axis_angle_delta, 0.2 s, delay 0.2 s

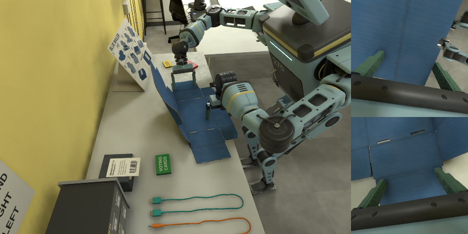R 538 -212 818, -1 52 -85, 100 3 0, 106. L 426 58 814, 1 -1 -100, -100 -1 -1, 106. Base. Camera 748 733 1527, -11 -70 -70, -98 18 -3

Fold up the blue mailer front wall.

right position: -0.1 -0.2 -2.5; rotation: -0.72 0.01 -0.70 2.0; gripper: 10.6
left position: 1.3 0.0 0.0; rotation: 0.00 1.00 0.01 16.6; gripper: 10.2
base: 0.0 0.0 0.0
